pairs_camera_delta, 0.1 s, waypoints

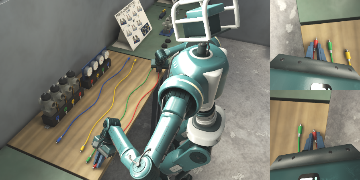R 165 -136 1751, 3 36 93, 100 6 -5, 13. L -173 340 1170, -35 89 28, -72 -45 54, 13. Base. Camera 1023, 1 -77 -64

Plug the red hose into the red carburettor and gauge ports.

R: position x=-3 y=+3 z=+3 rotation rx=-0.2 ry=+0.0 rz=+0.9 grip=-13 | L: position x=+0 y=+3 z=+1 rotation rx=-0.2 ry=+0.2 rz=-0.4 grip=-13 | base forward=+0 left=+0 turn_left=+0.0
